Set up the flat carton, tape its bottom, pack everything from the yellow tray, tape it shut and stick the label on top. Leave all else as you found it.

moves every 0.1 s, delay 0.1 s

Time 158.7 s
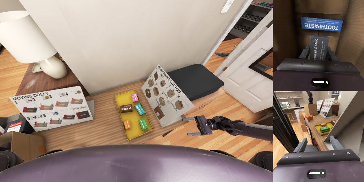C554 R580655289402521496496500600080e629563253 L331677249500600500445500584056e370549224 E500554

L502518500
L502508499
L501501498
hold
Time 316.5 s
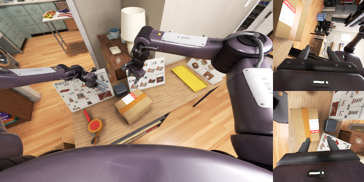C555 R492614353476597510436476573059e573537307 L453619336587534463532406487060e391545284 E500554

B511446524
B512441526
B513438527
B514435529
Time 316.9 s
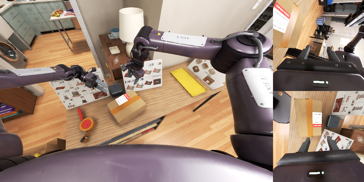C555 R492614353476597510436476573059e571537307 L452618336587534463532406487060e390545284 E500554

B514434530
B514434530
B514435529
B513438528
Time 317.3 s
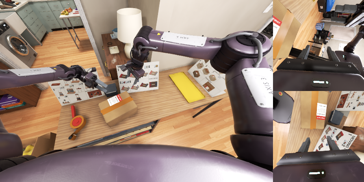C555 R491614353476597510436476573059e570537307 L452618336586534463532406487060e389545284 E500554

B512442526
B511447523
B509453521
B508460518
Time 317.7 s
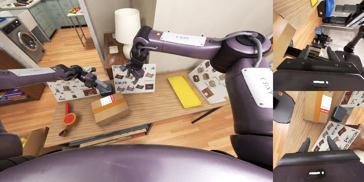C555 R491614353476597510436476573059e570537307 L452618336586534463532406487060e389545284 E500554

B507468514
B505476510
B502485507
B501494503
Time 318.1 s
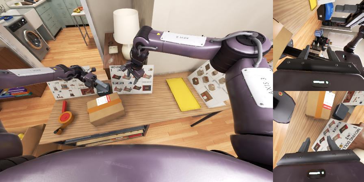C555 R491614353476596510436476573059e569537306 L451618336586535463532406487060e388545283 E500554

B501495502
B503489505
B505479510
B508470513
